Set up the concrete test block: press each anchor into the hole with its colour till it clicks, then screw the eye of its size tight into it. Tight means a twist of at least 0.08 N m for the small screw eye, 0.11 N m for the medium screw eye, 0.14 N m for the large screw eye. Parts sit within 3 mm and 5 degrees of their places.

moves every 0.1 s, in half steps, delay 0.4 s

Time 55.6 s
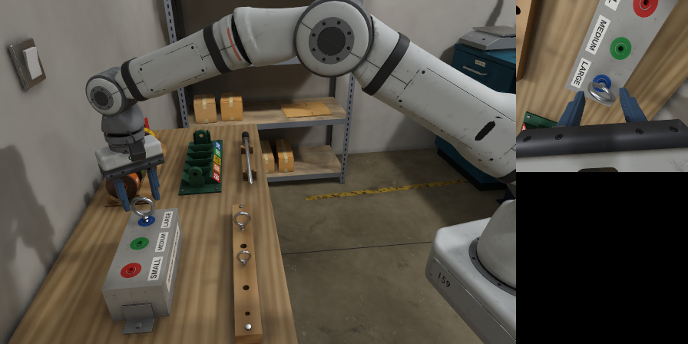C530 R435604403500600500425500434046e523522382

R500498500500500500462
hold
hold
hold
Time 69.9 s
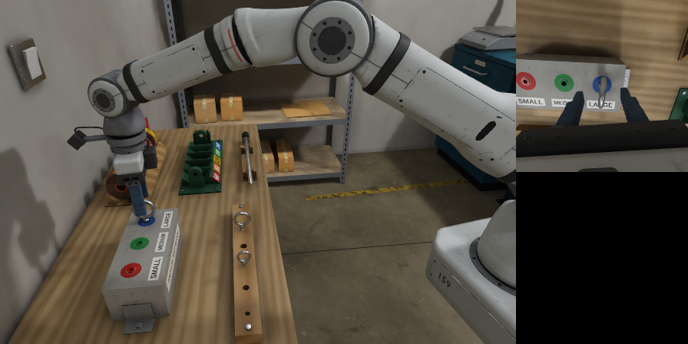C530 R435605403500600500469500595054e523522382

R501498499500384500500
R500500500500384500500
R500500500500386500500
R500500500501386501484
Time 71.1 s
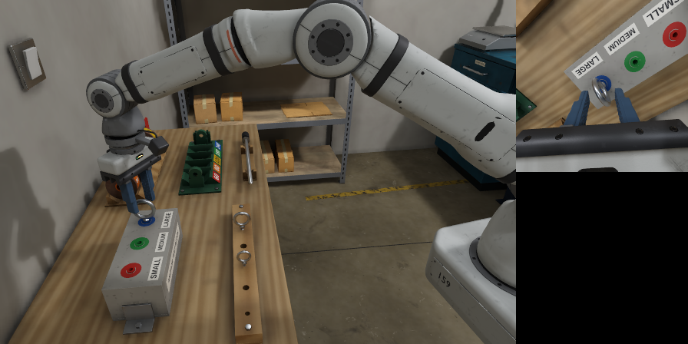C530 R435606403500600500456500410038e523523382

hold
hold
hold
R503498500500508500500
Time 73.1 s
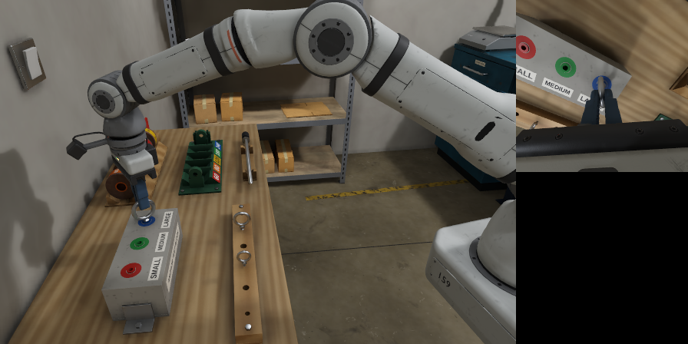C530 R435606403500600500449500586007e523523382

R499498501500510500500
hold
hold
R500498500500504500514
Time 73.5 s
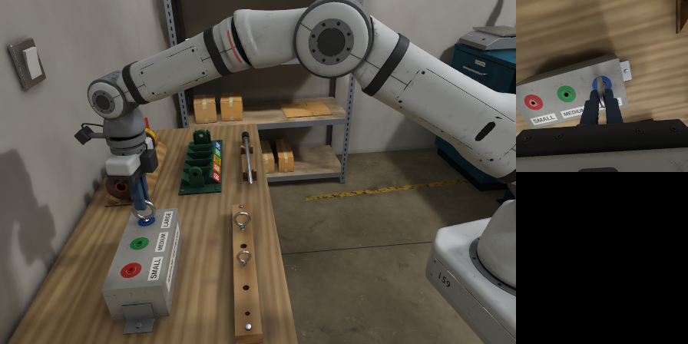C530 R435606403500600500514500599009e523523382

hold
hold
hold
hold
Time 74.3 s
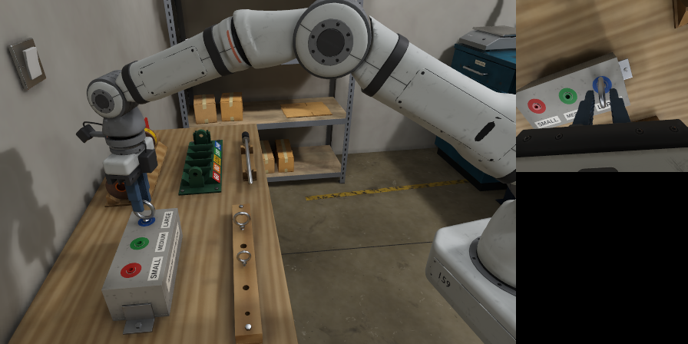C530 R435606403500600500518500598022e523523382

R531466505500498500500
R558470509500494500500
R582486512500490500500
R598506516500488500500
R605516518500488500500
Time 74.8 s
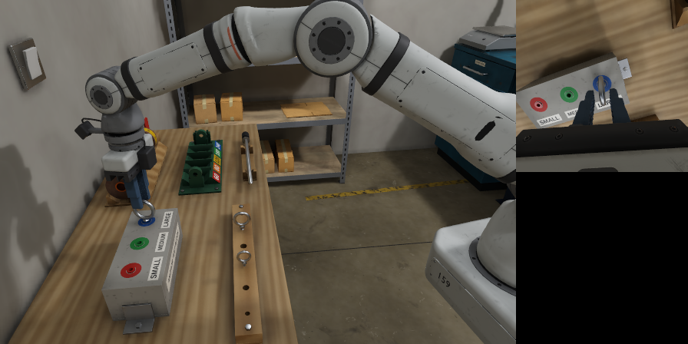C530 R435603403500600500518500598022e523522382

R605516515500486500500
R605516515500486500500
R602518515500486500500
R594526515501486499500
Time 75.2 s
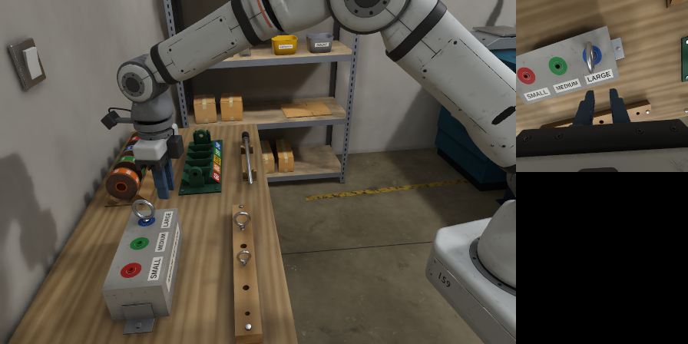C530 R451600405500600500512500599022e535507382

R579534512500486497500
R550538509500490497500
R523532505500492500500
R507520501
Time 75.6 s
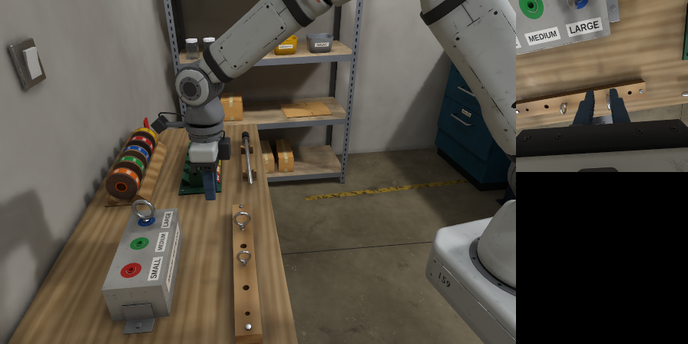C530 R473604408499600500502500600022e548495383

hold
hold
hold
hold
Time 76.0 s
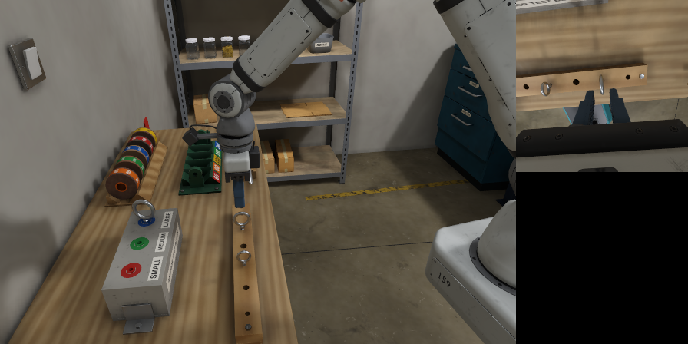C530 R485611410500600500493500600022e552493384

R499510499
R499520499
R500530500
R500534500
R500528500
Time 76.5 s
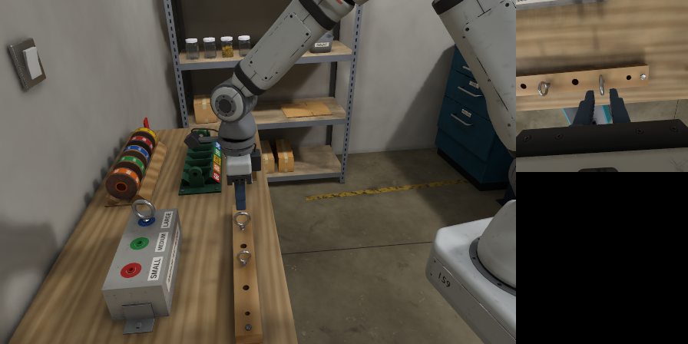C530 R485612410500600500493500600022e552493384

R499516499
R500508500
hold
hold
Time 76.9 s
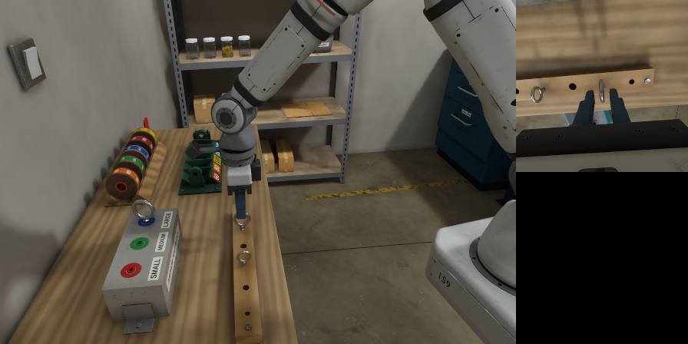C530 R485619410500600500493500600022e549495385

R500498500500500500478
hold
hold
hold
hold
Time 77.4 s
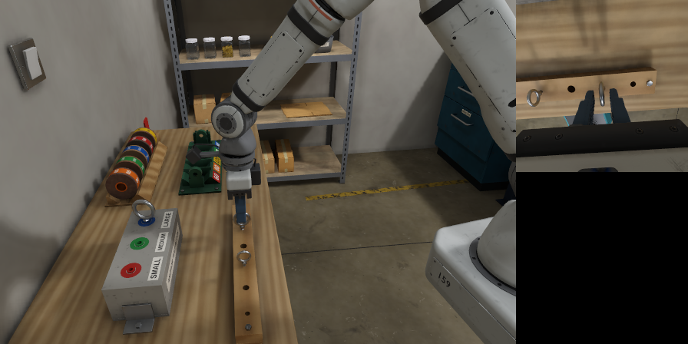C530 R485620410500600500493500600022e547497386

hold
hold
hold
R500486500
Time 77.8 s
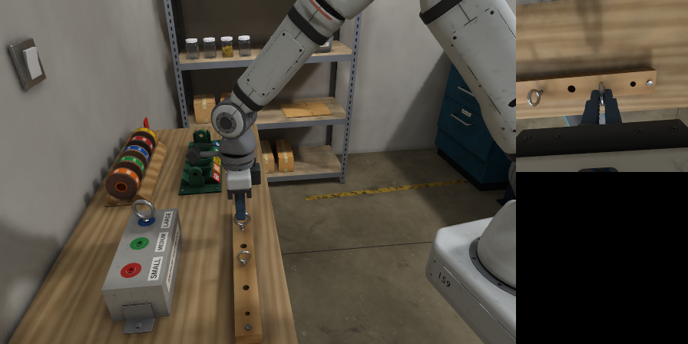C530 R484620410500600500493500600006e547497386

R500470500
R500444500
R497424497
R480412489
R458416477
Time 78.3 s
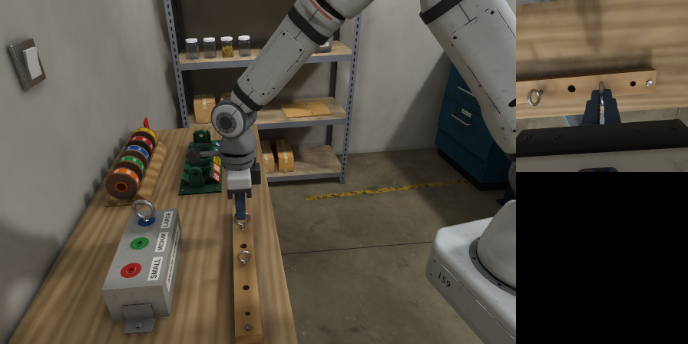C530 R484619410500600500493500600006e548496386

R431442465
R413472455
R403492451
R401498450
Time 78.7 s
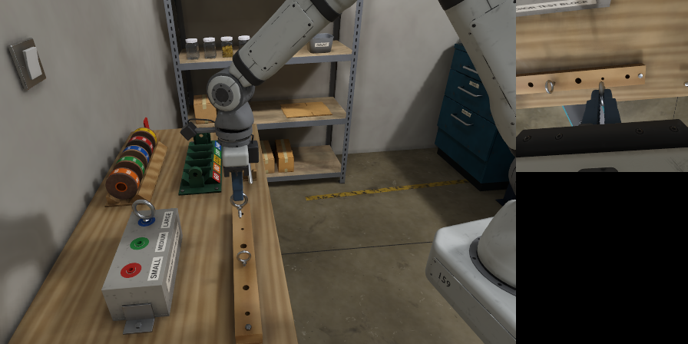C530 R483605409499600500493500600006e554491383

R403500448
R404500450
R407502453
R417502457
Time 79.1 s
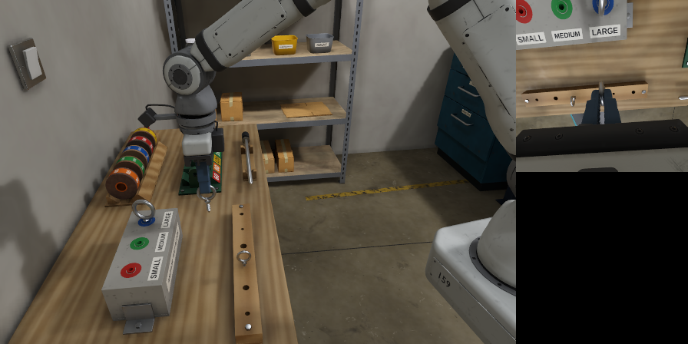C530 R466597401500600500493500600006e546496379

R440508467
R463512481
R483508492
hold
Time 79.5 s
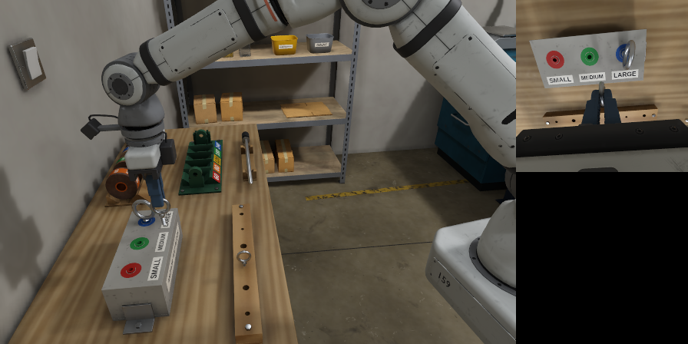C530 R445597390500600500493500600006e533508375

hold
hold
hold
hold
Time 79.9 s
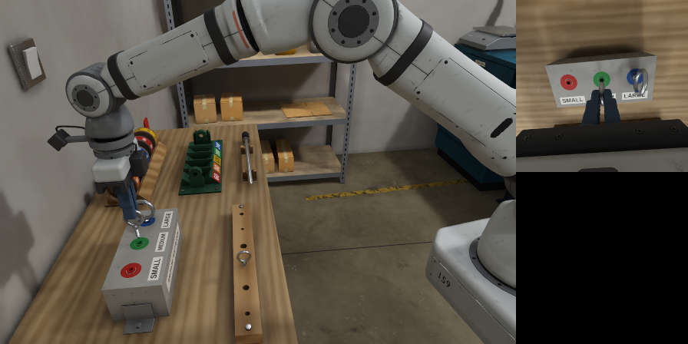C530 R436599385500600500493500600006e526516374

R500506500
R500514500
R500520500
R501520501
R501518501
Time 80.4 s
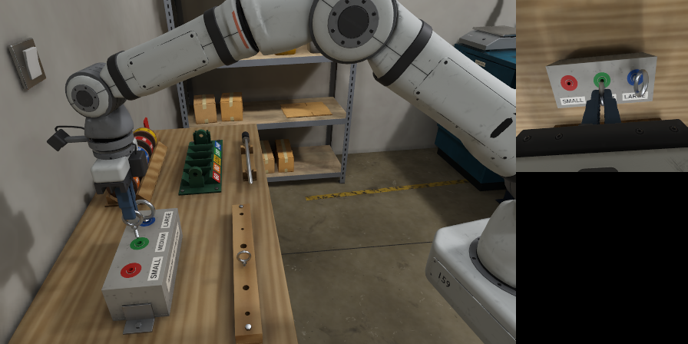C530 R436599385500600500493500600006e526516374

R501518501
R500516500
R500512500
hold
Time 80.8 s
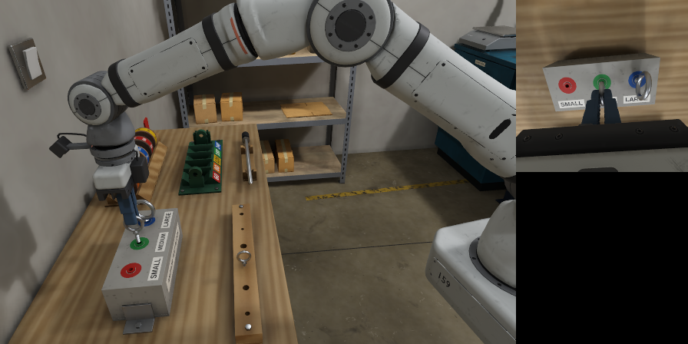C530 R436602385500600500493500600006e525517374

R501506501
hold
hold
R501506501499544499500
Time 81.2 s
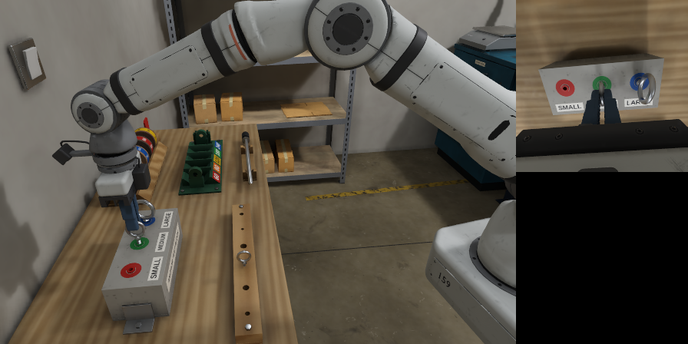C530 R436605385500600500493500600006e524518374

R501506501499586499500
R501506501499606499500
R501506501499608499500
R500506500499608499500
R500506500499608499500
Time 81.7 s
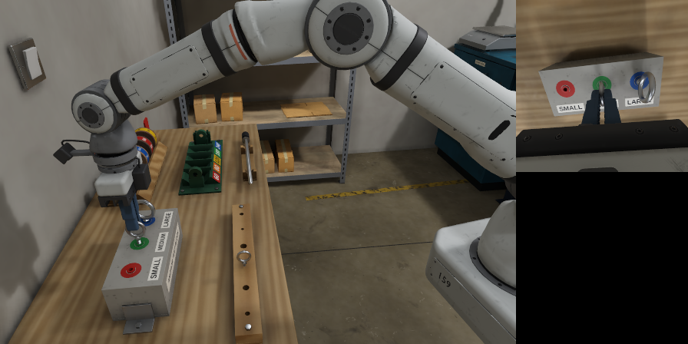C530 R436605385499600500504500600006e524518374

R500504500499608499500
R501504499499610499500
R501504499499610499500
R500504500499608499500
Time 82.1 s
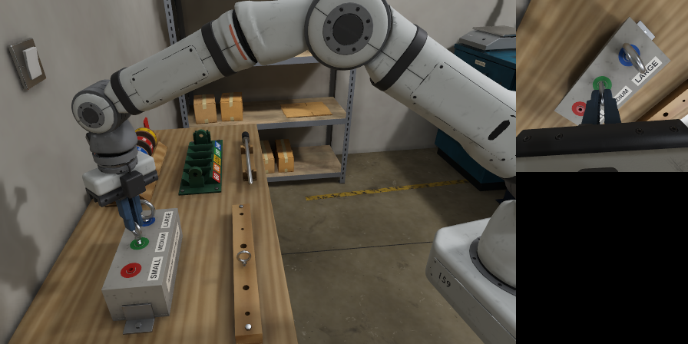C530 R436605386500600500572500569006e524518374

R499504499497608500500
R499504499499608501500
R499504499499608501500
R499504499499608501500
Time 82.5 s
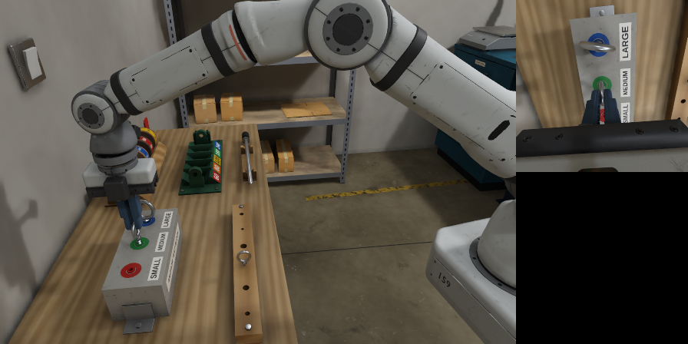C530 R436605386500600500600500497006e524518374

R499504499499610501500
R497504500499602501500
R497502500500566500500
hold
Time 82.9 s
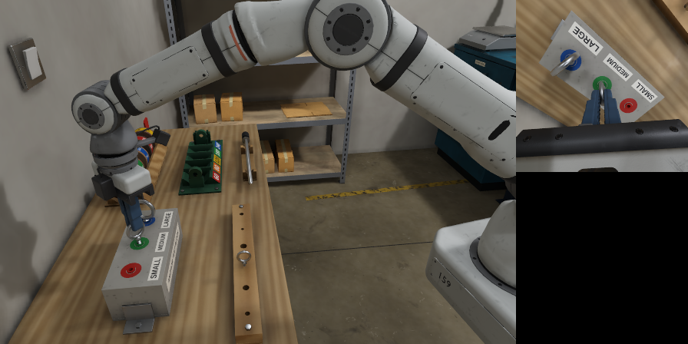C530 R436605386500600500569500428006e524518374

hold
R499502501499500501500
hold
hold
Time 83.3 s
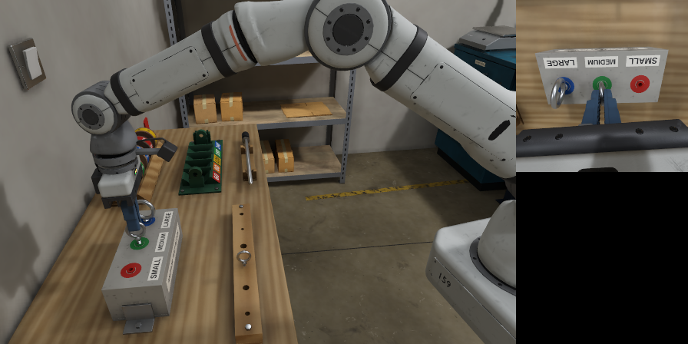C530 R436606385500600501510500401006e524518374

R500500500
hold
hold
hold
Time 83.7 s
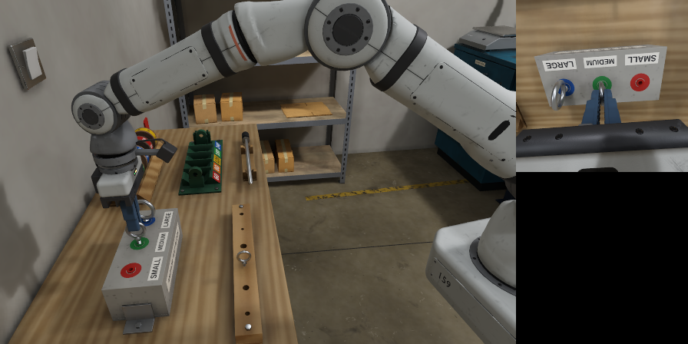C530 R436606385500600500509500400006e524518374

R499502501500496500538
R497502500500494500500
R497502500500488500500
R499502501500478500500
R500500500500454500500
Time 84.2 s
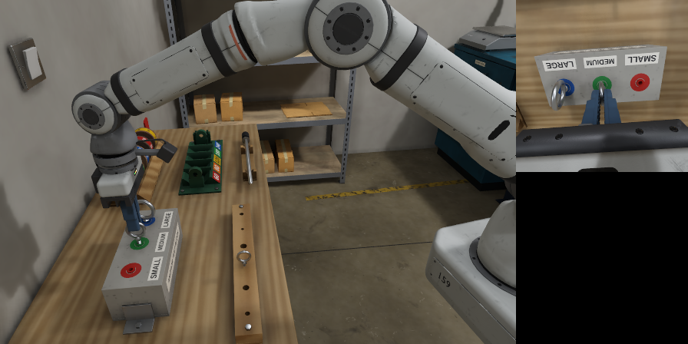C530 R436606385500600500509500400006e524518374

R501498499499428501500
R500500500499404501500
R501500501501392501500
R501500501501386501500
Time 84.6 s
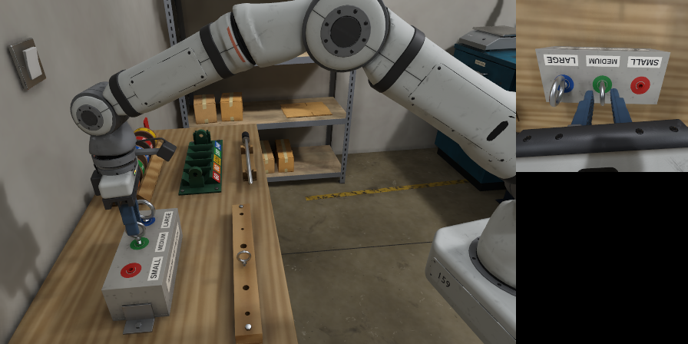C530 R436606386500600500522500402029e524518374

R500498500500386500500
R500498500500386500500
R500500500500386500500
R501500499500384500500
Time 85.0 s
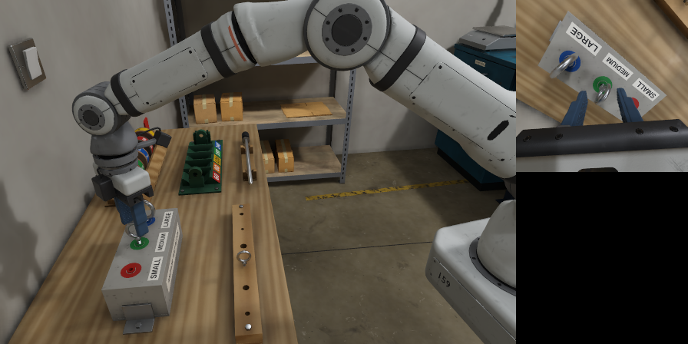C530 R436606386500600500580500440044e524518374

R500500500501384501500
R500500500501386501500
R500498500500386500500
R500498500500386500500
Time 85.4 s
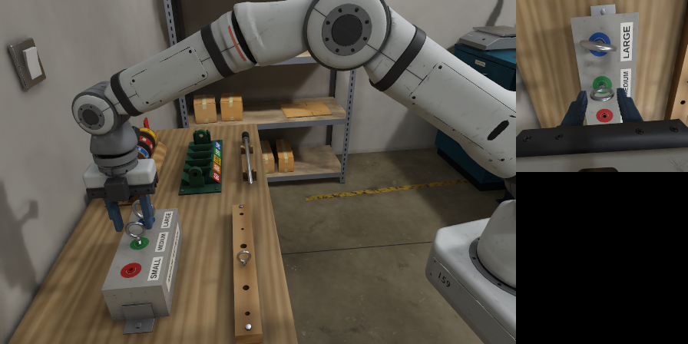C530 R436606386500600500598500519044e524518374

R501500501500386500500
R503500500501384501500
R500498500501384501500
R500498500500386500500
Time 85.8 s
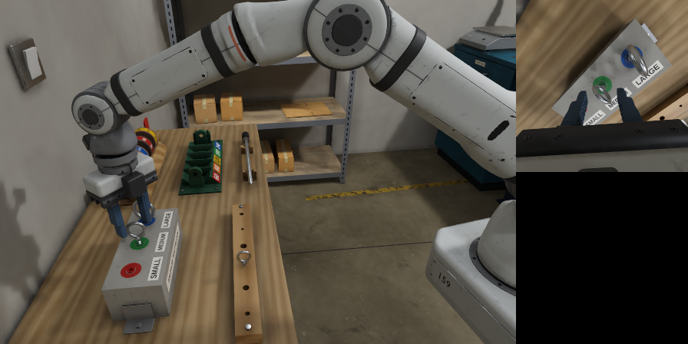C530 R436606385500600500551500586044e524518374

R500500500501386499500
R500500500501386501500
R500498500501384501500
R501498501500384500500
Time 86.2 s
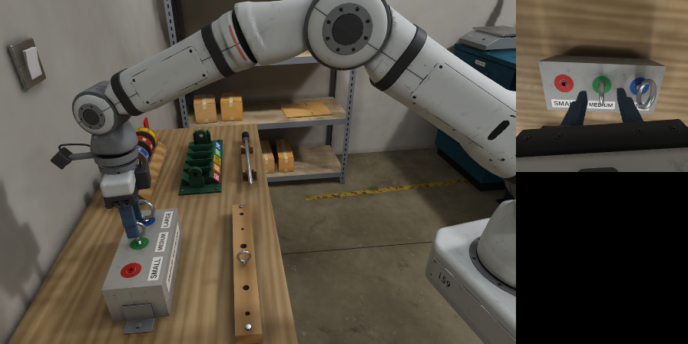C530 R436606386500600500470500595044e524518374

R500500500500386500500
R500500500500386500500
R500500500501386501500
R500498500501386501500
